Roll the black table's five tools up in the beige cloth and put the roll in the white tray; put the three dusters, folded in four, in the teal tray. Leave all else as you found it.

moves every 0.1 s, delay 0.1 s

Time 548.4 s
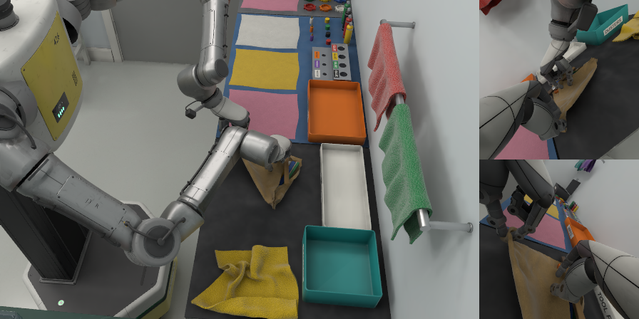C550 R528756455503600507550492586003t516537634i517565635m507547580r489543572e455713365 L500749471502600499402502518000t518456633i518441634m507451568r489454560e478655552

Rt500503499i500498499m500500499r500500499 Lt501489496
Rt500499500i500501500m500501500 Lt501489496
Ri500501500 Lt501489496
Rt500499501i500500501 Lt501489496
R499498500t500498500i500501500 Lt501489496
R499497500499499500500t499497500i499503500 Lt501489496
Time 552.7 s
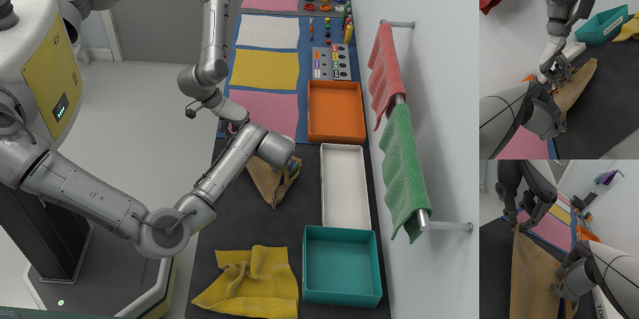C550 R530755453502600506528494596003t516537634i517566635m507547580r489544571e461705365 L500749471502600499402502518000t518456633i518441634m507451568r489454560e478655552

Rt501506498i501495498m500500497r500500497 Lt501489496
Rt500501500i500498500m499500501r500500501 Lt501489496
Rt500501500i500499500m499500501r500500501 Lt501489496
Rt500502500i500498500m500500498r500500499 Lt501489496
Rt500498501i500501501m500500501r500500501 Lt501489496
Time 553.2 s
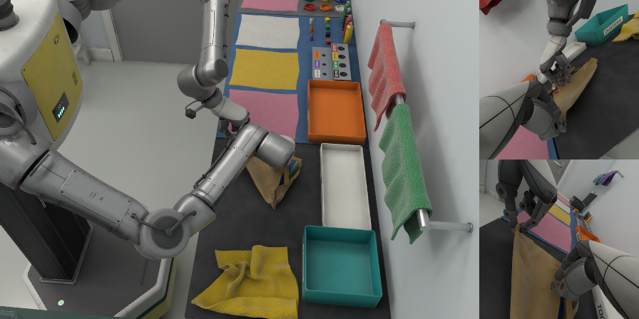C550 R530755453502600506528494596000t517541634i518561634m507547578r489544570e461705365 L500749471502600499402502518000t518456633i518441634m507451568r489454560e478655552

Rt499494501i499505501m500500501r500500501 Lt501489496
Rt499491501i499507501 L499500499t501489496
R499498500t499494500i499505500 Lt501489496
R498496500499500500500 L499501500t501489496
R497494501498500500500 L499502501t501489496
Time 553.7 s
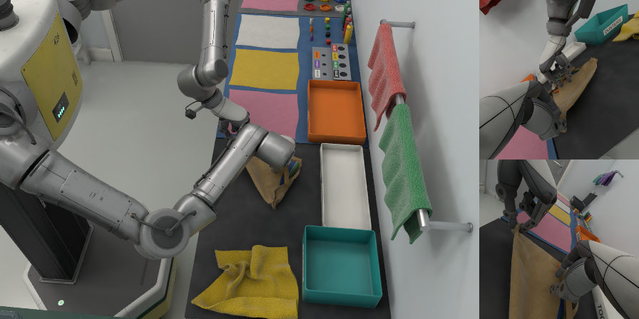C550 R530755453502600506528494596008t516533635i517568635m507547580r489544572e461705365 L500749471502600499402502518000t518456633i518441634m507451568r489454560e478655551

R497494501498500500500 L498503501t501489496
R496495501t500498500i500502500 L498504500t501489496
R494497501499500501500t499495500i499506500 L498504500t501489496
R493498501t499494500i499506500 L498504500t501489496
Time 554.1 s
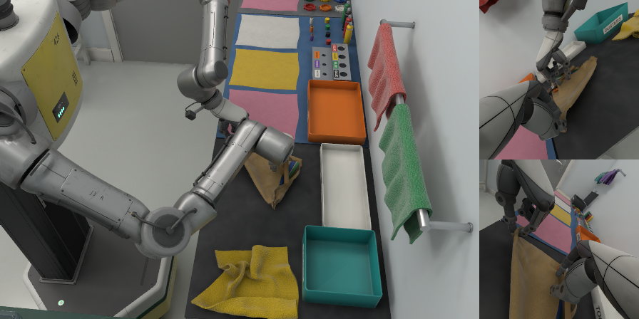C550 R529753454502600504528496596008t516533634i517568635m507547580r489544572e462704365 L500750471502600499402502518000t518456633i518441634m507451568r489454560e478656551

R492499502 L498504500t501489496
R491500502 L498504500t501489496
R491500502i500501500 L498504500t501489496
R493501502 L498504500t501489496
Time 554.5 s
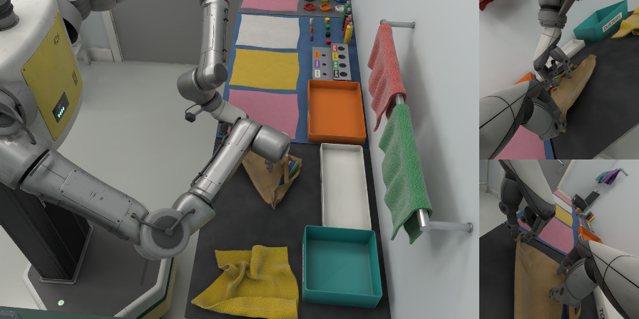C550 R526753455501600503528497596017t515527634i516574635m507547580r489544572e461706365 L499753471502600499402502518000t518456633i518441634m507451568r489454560e478658551

R495504501 L498504500t501489496
R496506500 L498504500t501489496
R497506500 L498504500t501489496
R498506500 L498504500t501489496
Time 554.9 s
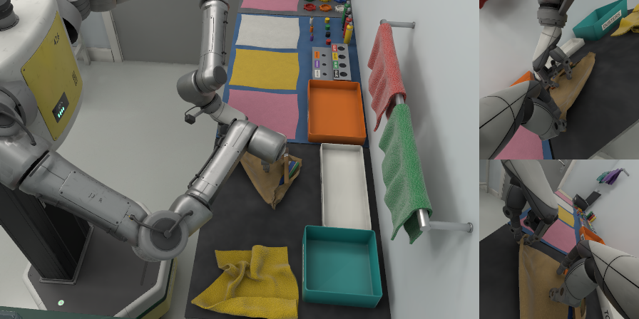C550 R524755455501600503528497596017t515527634i516574635m507547580r489544572e460707365 L499755471502600499402502518000t518456633i518441634m507451568r489454560e478660551

R498505499 L498503500t501489496
R498504499 Lt501489496
R499503500 L499500500t501489496
R499503500 L499500500t501489496
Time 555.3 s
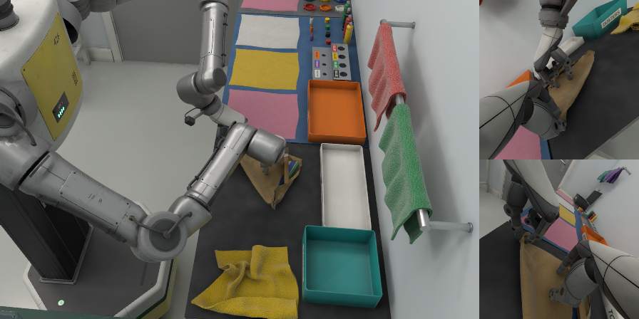C550 R524758455501600503528497596017t515527634i516574635m507547580r489544572e459708365 L499756472502600499402502518000t518456633i518441634m507451568r489454560e478661551

Lt501489496
Lt501489496
Lt501489496
R499501500 Lt501489496
Lt501489496
Lt501489496
Lt501489496
Lt501489496
Lt501489496
Rt500502500i500499500 Lt501489496
Rt501507499i501494499m500500498r500500498 Lt501489496
Rt501507499m500500496r500500497 Lt501489496
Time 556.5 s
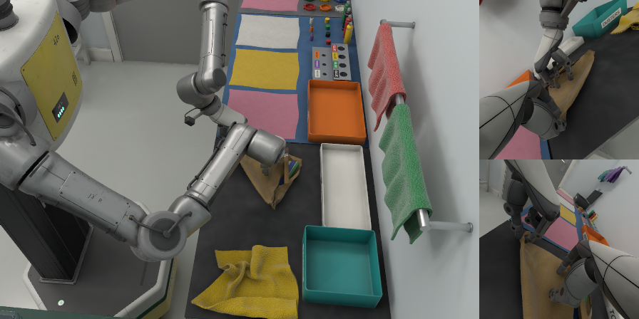C550 R524758455501600503528497596018t515526634i516574635m507547580r489544572e459708365 L499756472502600499402502518000t518456633i518441634m507451568r489454560e478661551

Ri500495499r500500497 Lt501489496
Rt500505499i500497499m500500497r500500497 Lt501489496
R499501500501500499500t500498501i499503501m500500503r500500503 Lt501489496
Rt500501501i499500501m500500504r500500503 Lt501489496
